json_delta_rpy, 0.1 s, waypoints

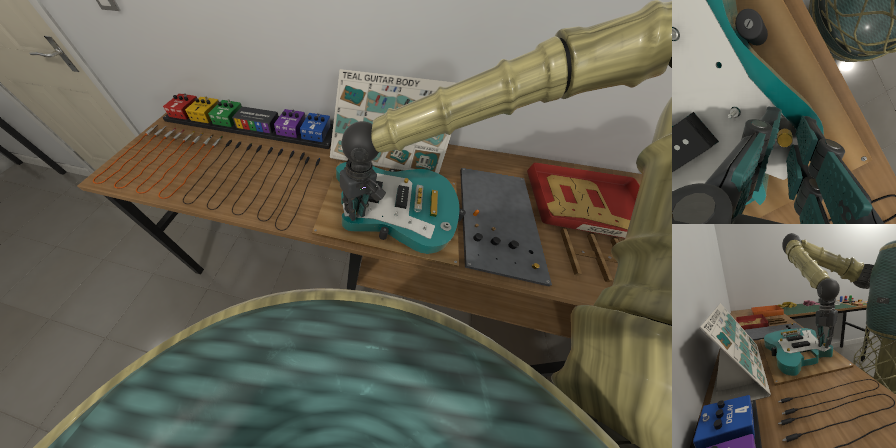R 567 6 80, 0 0 -100, -53 85 0, 19. Base. Head 7 55. Camera 122 8 636, 57 7 -82, 12 -99 0

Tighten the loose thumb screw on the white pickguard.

{"arm": {"position": {"x": -0.9, "y": 0.0, "z": -0.3}, "rotation": {"roll": 0.0, "pitch": 0.0, "yaw": 25.0}}, "base": {"forward": -0.1, "left": 0.0, "turn_left": 0.1}, "head": {"pan": 0.0, "tilt": -0.1}}
